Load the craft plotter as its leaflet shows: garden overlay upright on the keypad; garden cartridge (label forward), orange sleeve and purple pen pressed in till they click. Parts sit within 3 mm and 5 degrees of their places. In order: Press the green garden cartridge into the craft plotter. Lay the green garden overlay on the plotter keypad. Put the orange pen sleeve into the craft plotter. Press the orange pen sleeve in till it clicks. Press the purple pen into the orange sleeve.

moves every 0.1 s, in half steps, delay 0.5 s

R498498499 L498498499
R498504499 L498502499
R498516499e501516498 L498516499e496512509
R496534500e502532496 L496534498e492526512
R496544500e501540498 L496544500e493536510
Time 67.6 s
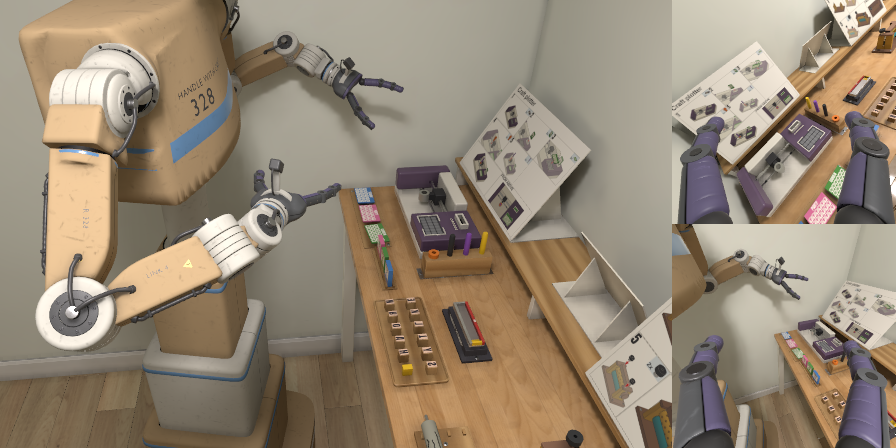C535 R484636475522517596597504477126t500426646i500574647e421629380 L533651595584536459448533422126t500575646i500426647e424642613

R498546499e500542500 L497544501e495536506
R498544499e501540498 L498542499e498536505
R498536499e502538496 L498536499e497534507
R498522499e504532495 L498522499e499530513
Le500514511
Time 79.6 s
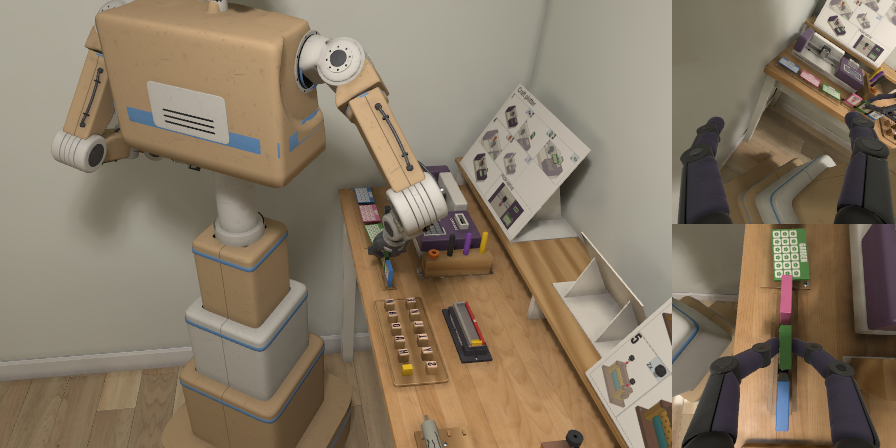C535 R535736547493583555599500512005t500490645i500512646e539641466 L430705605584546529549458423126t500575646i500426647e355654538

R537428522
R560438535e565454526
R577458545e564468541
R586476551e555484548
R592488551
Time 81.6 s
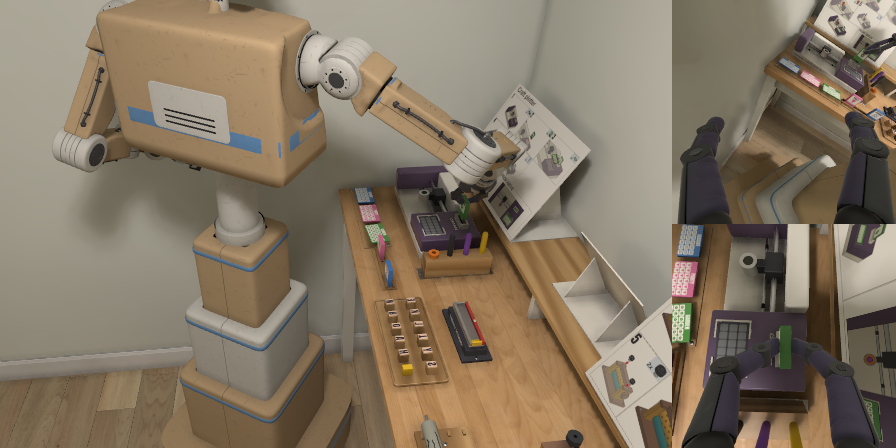C535 R591712578492583555599501513005t500490645i500512646e568632498 L430705606584546529549458423126t500575646i500426647e355654538

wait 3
R498500499500502494500
R496502499500502487500
R494502500500502483500
R496504500501504479500
R496504500500504483500
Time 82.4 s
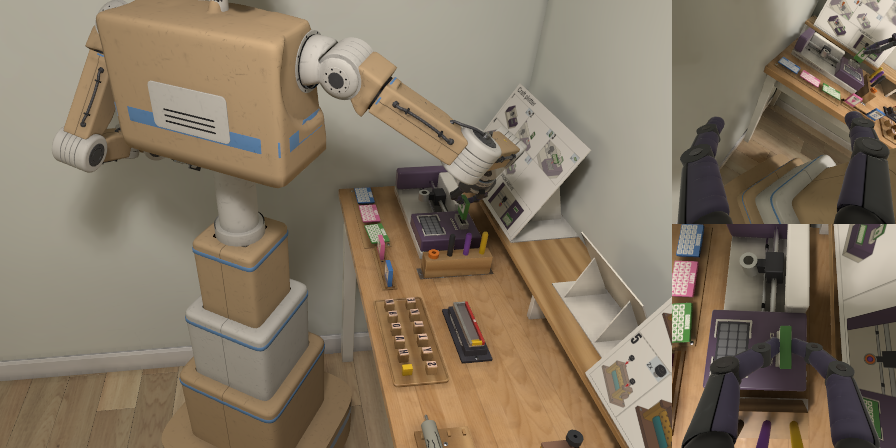C535 R591712578493583555599500512005t500490645i500512646e568632497 L430705606584546529549458423126t500575646i500426647e355654538

R496502500500502487500
R496502500t500528483i500457469
R497504501
R498506499
R498506499
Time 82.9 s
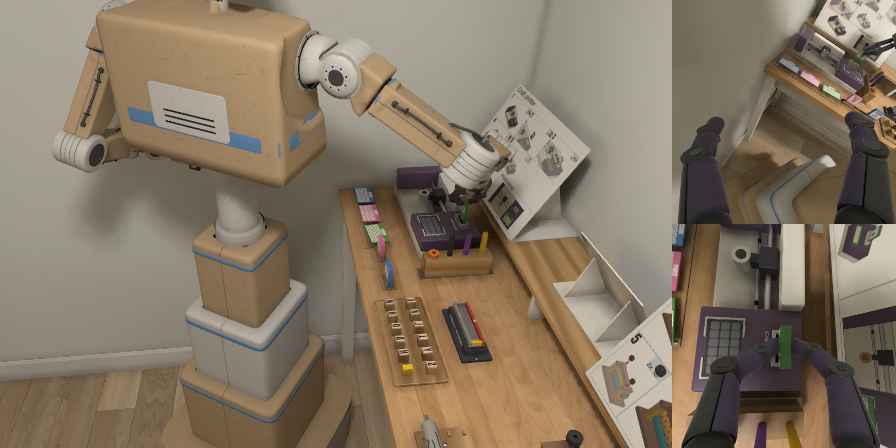C535 R591713578504583555599489510005t500490645i500512646e566633493 L430705606584546529549458423126t500575646i500426647e355654538

R496508499
R496510499
R497510497498500499500
hold
hold
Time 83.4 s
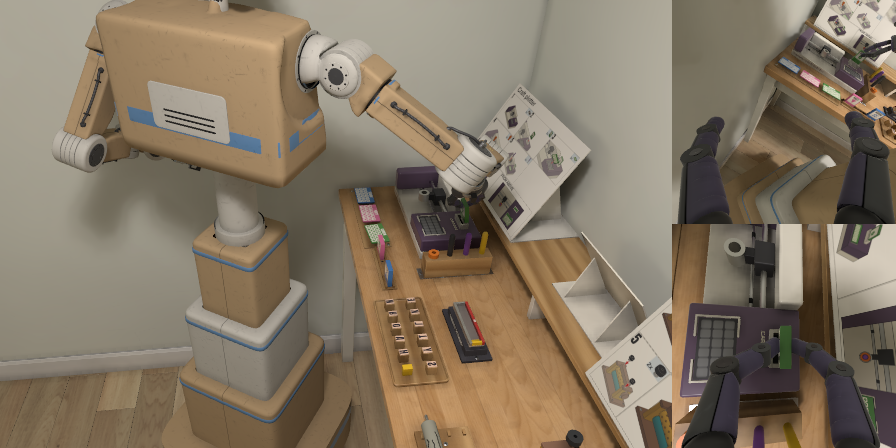C535 R591715578509583555598483510005t500490645i500512646e565635493 L430705606584546529549458423126t500575646i500426647e355654538

R499498497
R499488497
R498480499
R497474501
hold
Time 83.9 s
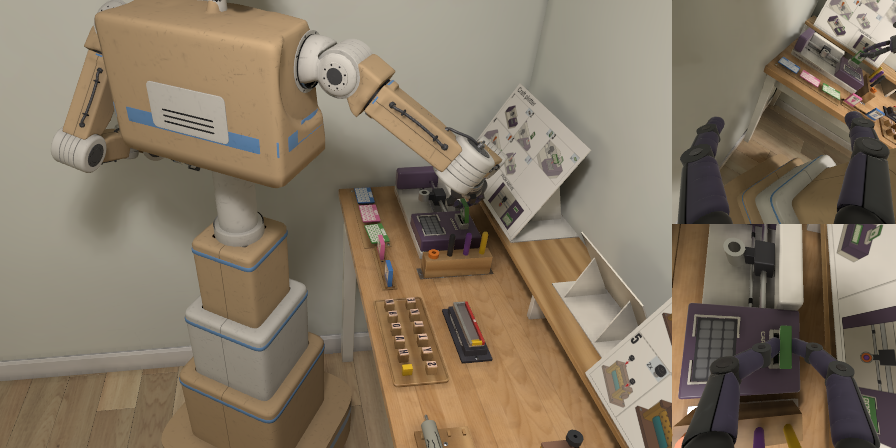C535 R591715578510583556598482509005t500491645i500512646e564635493 L430705605584546529549458423126t500575646i500426647e355654538

R496492499
R496496499
hold
hold
R497504501
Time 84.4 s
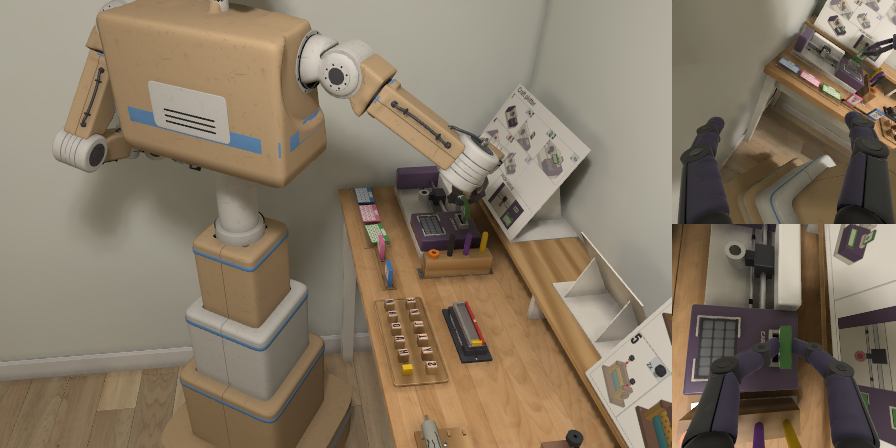C535 R591712578509583555598483509005t500490645i500512646e565633492 L430705606584546529549458423126t500575646i500426647e355654538

R497512501
R497512501
R498508499
R498506499500500500500
R498504499
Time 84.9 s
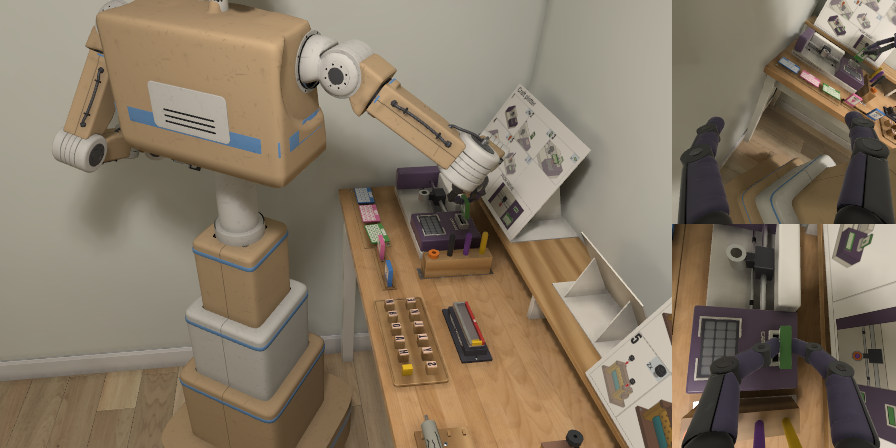C535 R591712578509583555598483510005t500490645i500512646e566633491 L430705606584546529549458423126t500575646i500426647e355654538

R498506499
R497508497
R497508497t500527484
hold
hold
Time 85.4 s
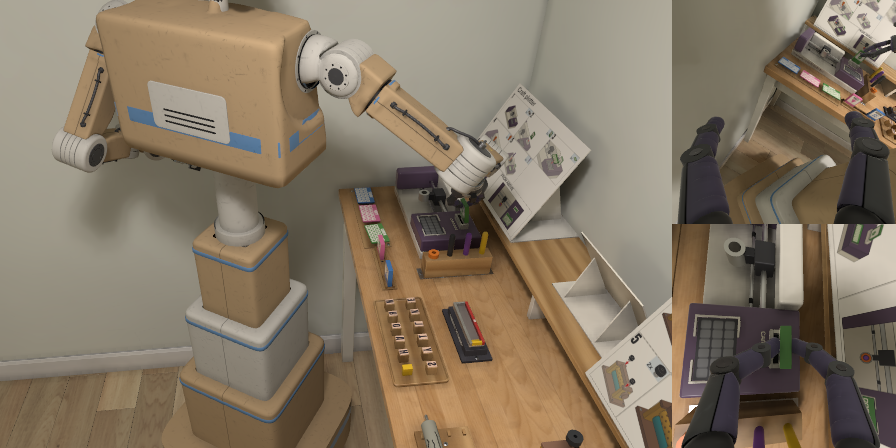C535 R591715578509583555598483510005t500490645i500512646e565635493 L430705606584546529549458423126t500575646i500426647e355654538

R499498497
R499488497
R500478500
R497474501
R496482499
R496490499
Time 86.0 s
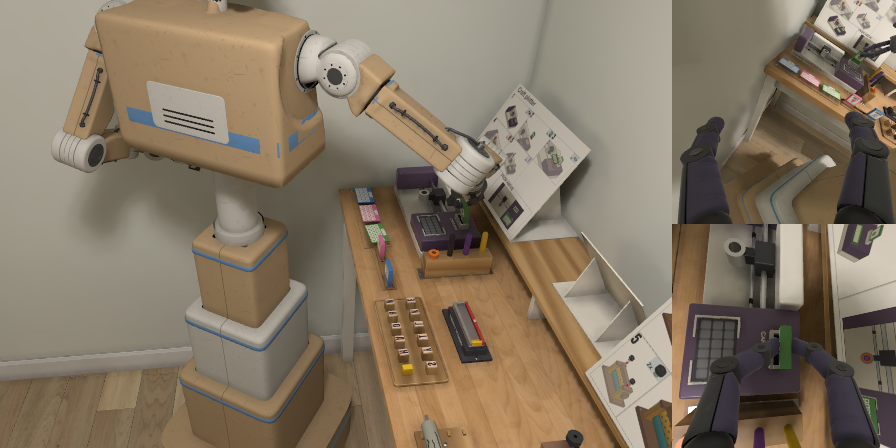C535 R591715578509583555598483509005t500490645i500512646e564635493 L430705605584546529549458423126t500575646i500426647e355654538

hold
hold
R497506501499500502500
R497514501499498502500
R497512501
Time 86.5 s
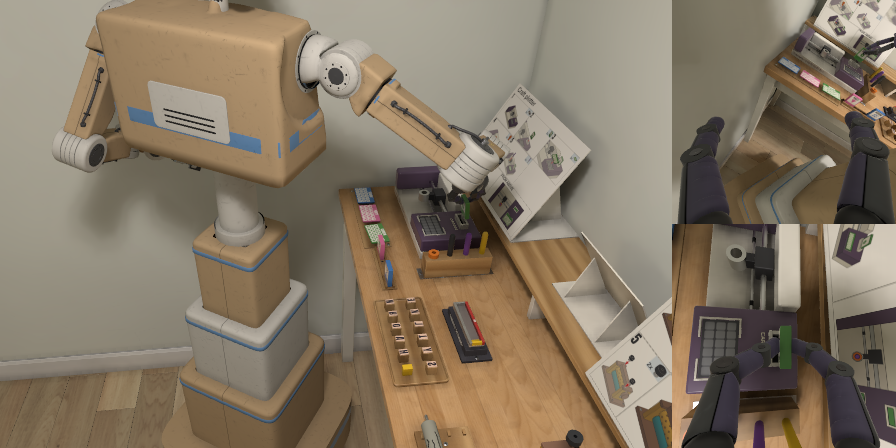C535 R591712578509583555598483510005t500490645i500512646e565633492 L430705606584546529549458423126t500575646i500426647e355654538

R498506499500500500500
R498506499
R498506499
R498506499
R496508499
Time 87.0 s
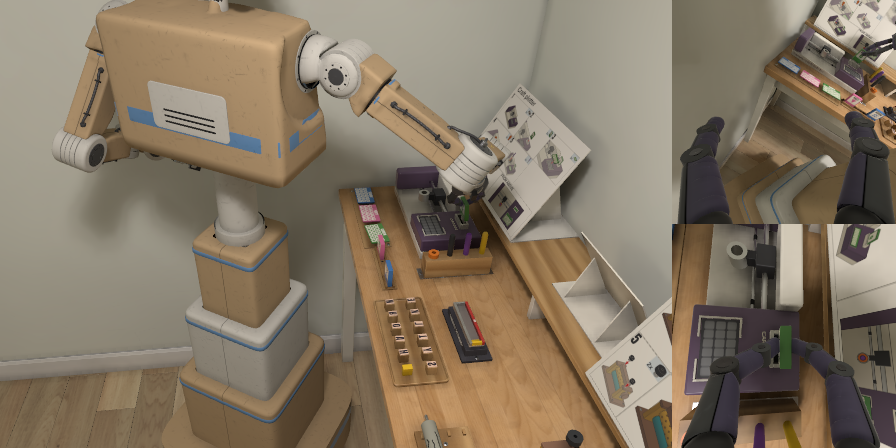C535 R591714578508583555598484510005t500490645i500512646e565634493 L430705606584546529549458423126t500575646i500426647e355654538

hold
R498508499
hold
hold
R499498497
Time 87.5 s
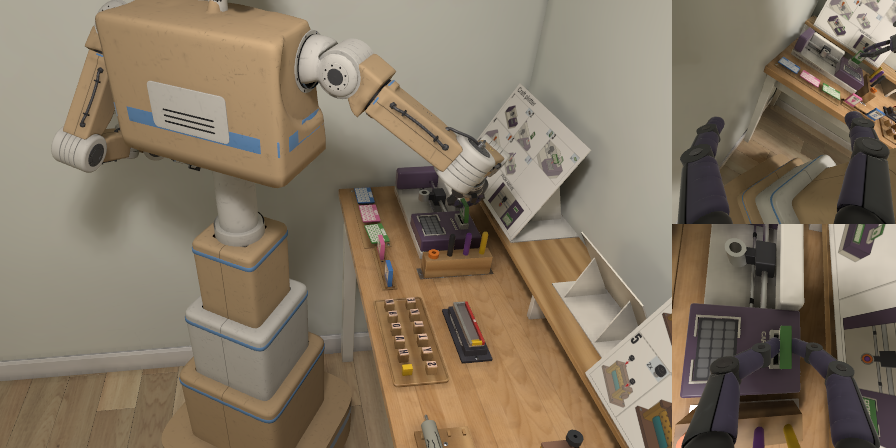C535 R591715578508583555598484510005t500490645i500512646e565635493 L430705605584546529549458423126t500575646i500426647e355654538

R498488499
R497478501i500457467
R498474499
R496482499
hold
hold
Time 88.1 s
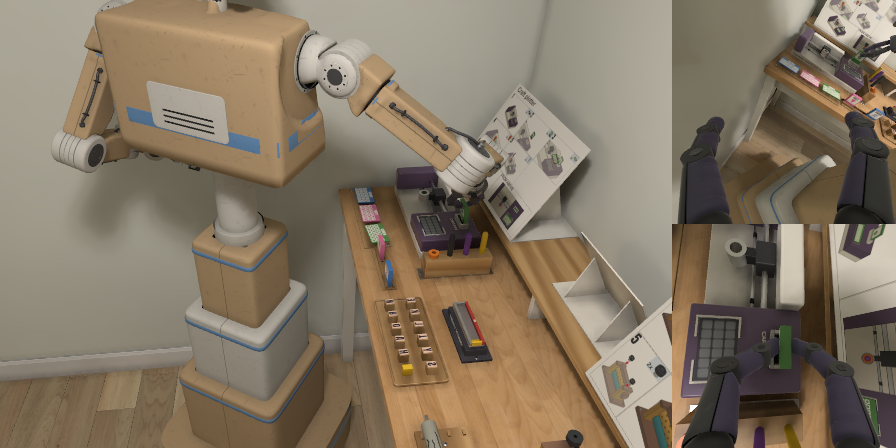C535 R591715578508583555598484510005t500490645i500512646e565635493 L430705605584546529549458423126t500575646i500426647e355654538

R498496499
R498498499
R498506499
R499512497
R499512497
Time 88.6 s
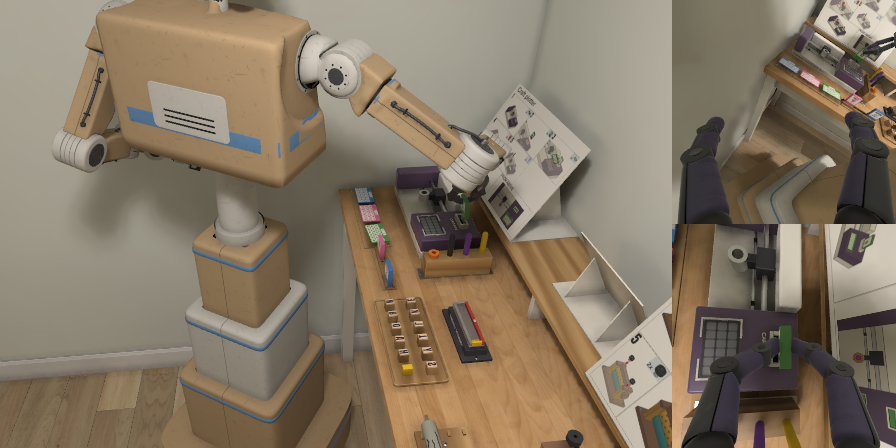C535 R591712578508583555598484510005t500490645i500512646e566633492 L430705606584546529549458423126t500575646i500426647e355654538

R498508499
R497506501
R497504501
R496506499
R496508499
R499508497
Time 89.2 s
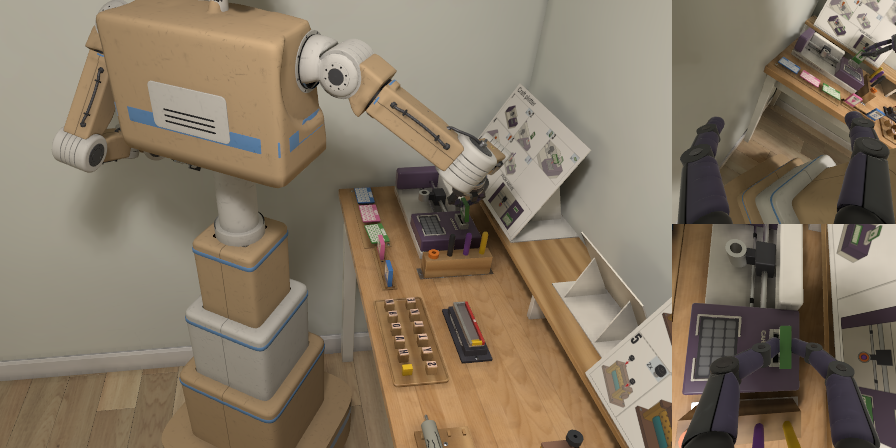C535 R591714578508583555598484510005t500490645i500512646e565634493 L430705606584546529549458423126t500575646i500426647e355654538

R499508497
hold
hold
R499498497e504492500
R499488497
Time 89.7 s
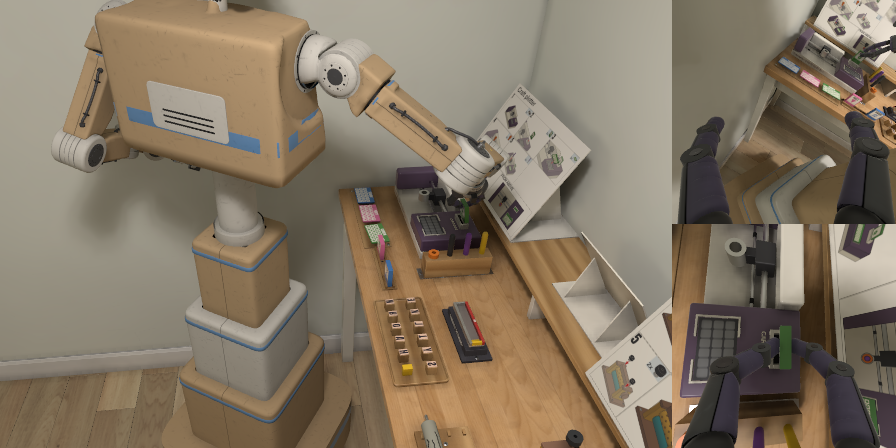C535 R591715578508583555598484510005t500490645i500512646e564635493 L430705605584546529549458423126t500575646i500426647e355654538

R497478501
R497474501
R496482499
hold
hold
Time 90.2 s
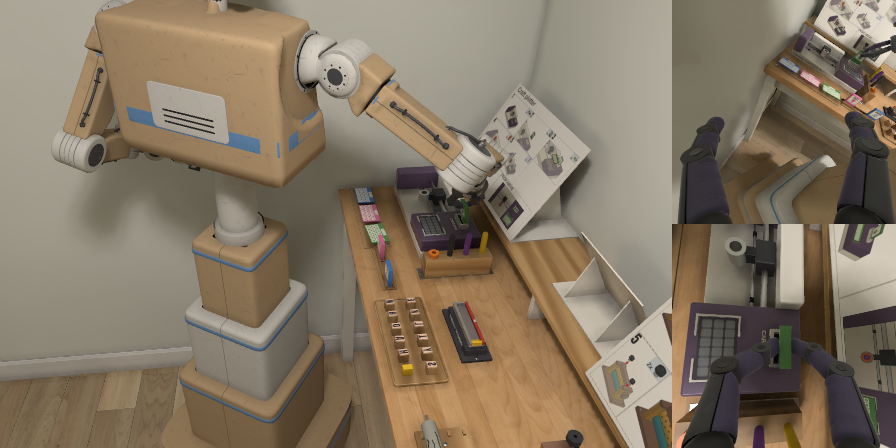C535 R591715578508583555598484510005t500490645i500511646e565635493 L430705605584546529549458423126t500575646i500426647e355654538

hold
R500498500499500508500
R499498502498500516500
R499500502498500518500
R498500499496500516500
R498498499498500510500
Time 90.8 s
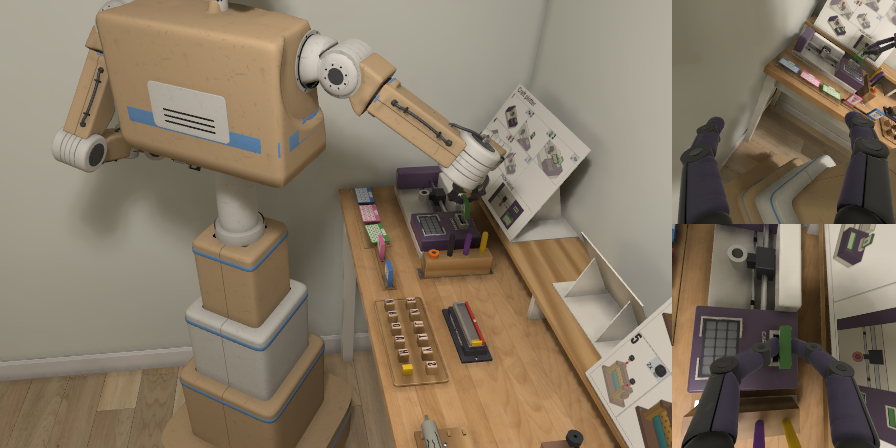C535 R591712578508583555598484510005t500490645i500511646e566632492 L430705606584546529549458423126t500575646i500426647e355653538

hold
hold
hold
R497502497498502499500
R495508496496502499500
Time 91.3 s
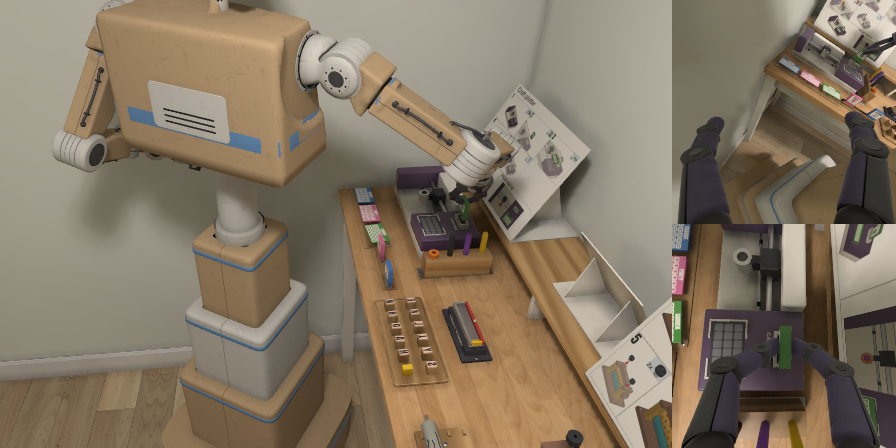C535 R591712578497585553599497510005t500490645i500511646e567633497 L430705606584546529549458423126t500575646i500426647e355653538

R495510496
R496506499
R496506499
R498506499
R498506499
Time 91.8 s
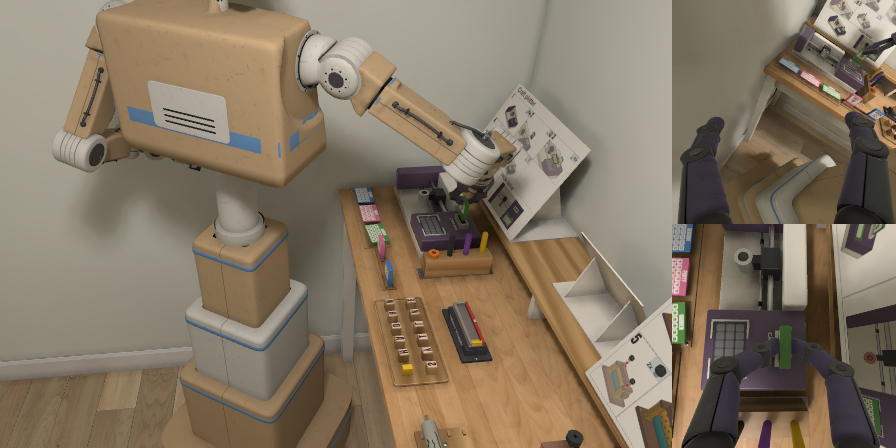C535 R591713578496585552600498510005t500490645i500511646e567633498 L430705606584546529549458423126t500575646i500426647e355653538

R498504499
R496502499
hold
hold
R497506497
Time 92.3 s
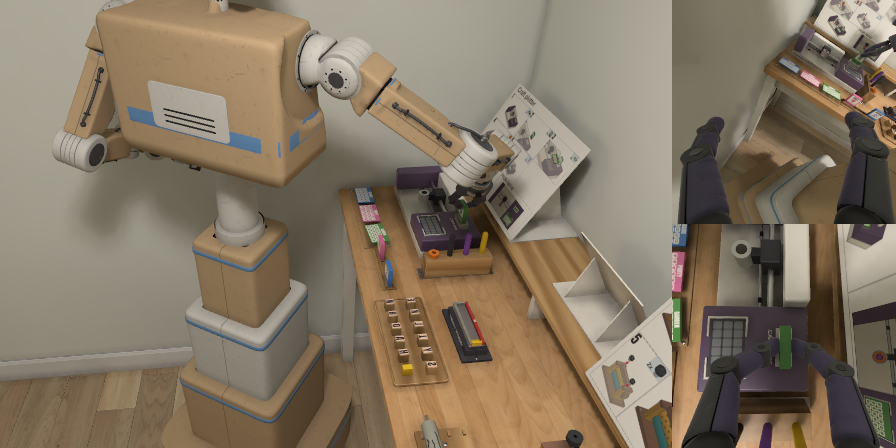C535 R591716578497585552600498510005t500490645i500511646e567634498 L430705606584546529549458423126t500575646i500426647e355653538

R497510497
R497514497
R496516499
R495518496
R495522496
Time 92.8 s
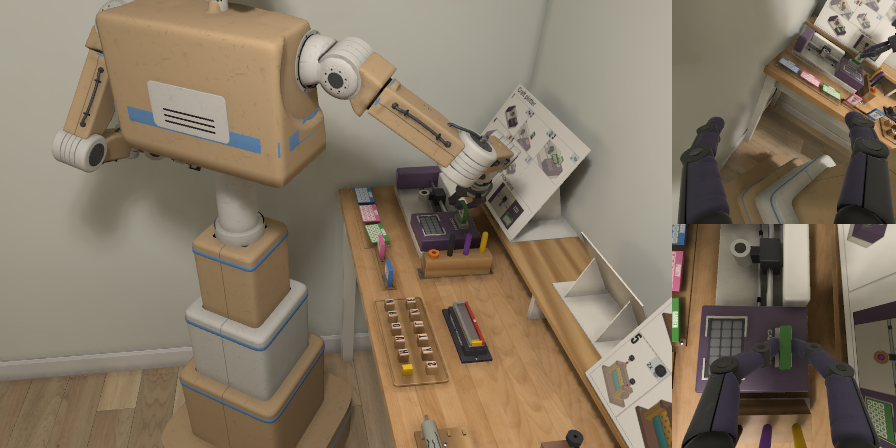C535 R591716578497585552600498509005t500490645i500511646e566635499 L430705606584546529549458423126t500575646i500426647e355653538

hold
R499514497t500529482i500459471
R498506495
R497500497
R497496497
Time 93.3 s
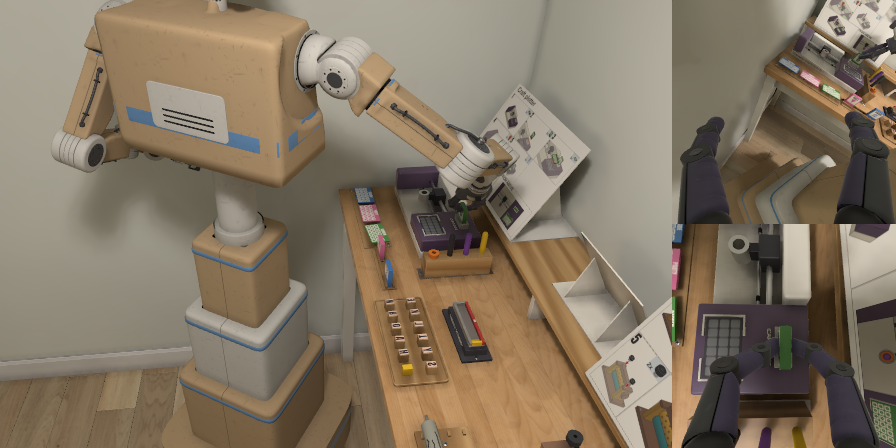C535 R591718578497585553600498509005t500490645i500511646e566636499 L429705605584546529549458423126t500575646i500426647e355653538

R497492497
R497492497
hold
hold
Rt500515492i500476488
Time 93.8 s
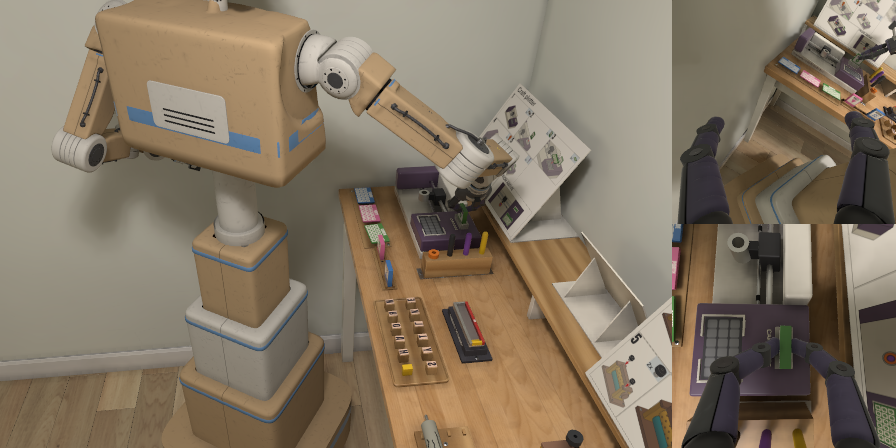C535 R591719578497585552600498509005t500490645i500512646e566636500 L430705606584546529549458423126t500575646i500426647e355653538

R499496497t500499500i500499500
Rt500498500i500502500
Rt500497500i500504500
Rt500490500i500510500
Rt500475500i500524499
R497494501t500474500i500525500
R494474500t500482500i500518500
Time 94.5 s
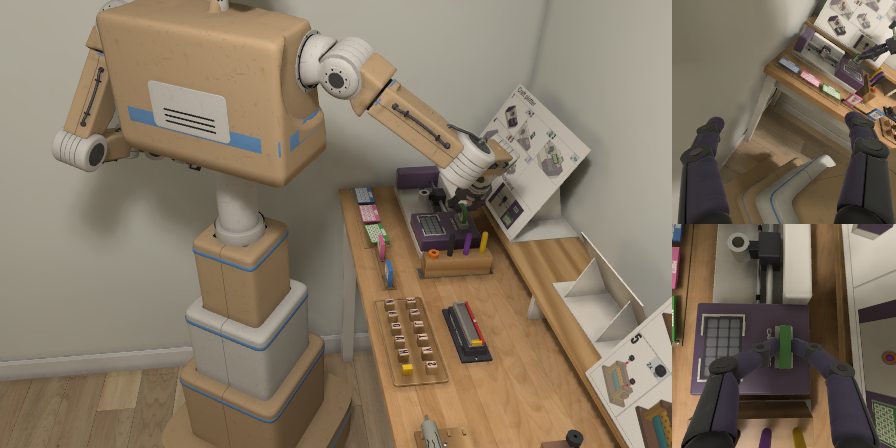C535 R591719578497585552600498509008t500488645i500513647e566636499 L430705606584546529549458423126t500575646i500426647e355653538

R487454500
R456454499500496500500
R421464501500494500500
R400482500502494501500
R396500500501494503500e487506476
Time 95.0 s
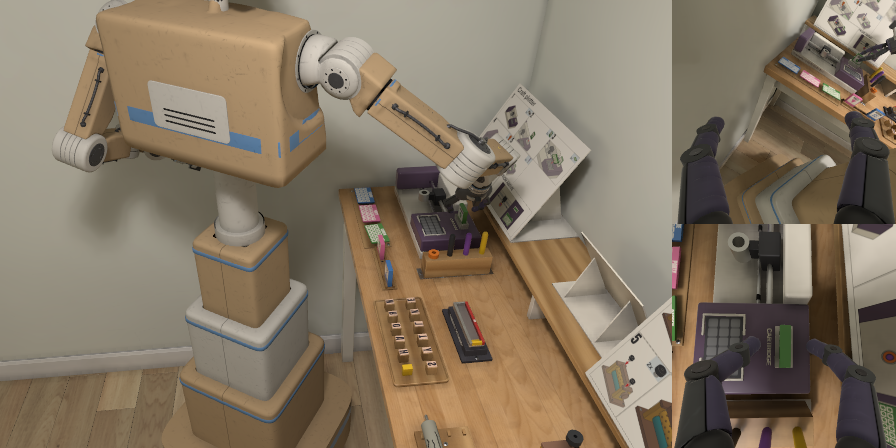C535 R591718578497585552600498509056t500463646i500536647e566636500 L430705606584546529549458423126t500575646i500426647e355653538

R395518502501492503500
R397534501501492503500
R402546500499494502500
R408552500500494500500
R415558501502494501500
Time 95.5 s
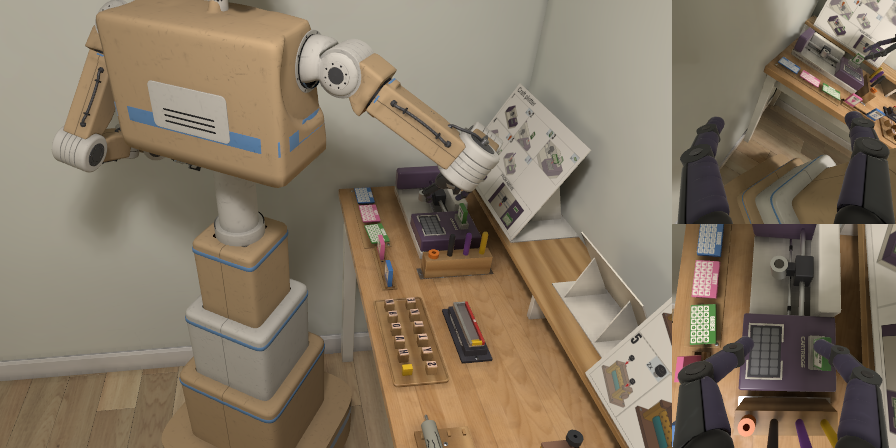C535 R573710578495585552599498513065t500459646i500540647e566633491 L430705606584546529549458423126t500575646i500426647e355653538

R417562499
R430554500500496500500
R445542499500496500500
R468524499
R490506498
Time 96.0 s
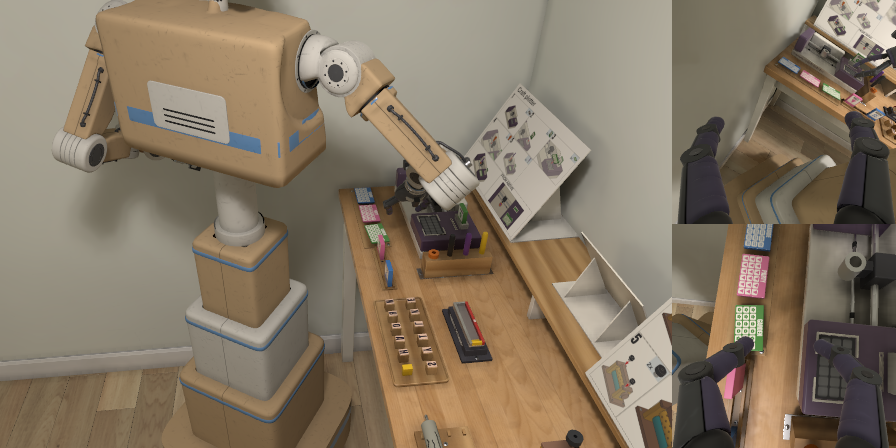C535 R547722578491585551598499519065t500459646i500540647e557642489 L430705606584546529549458423126t500575646i500426647e355653538

hold
hold
hold
hold
R497512509
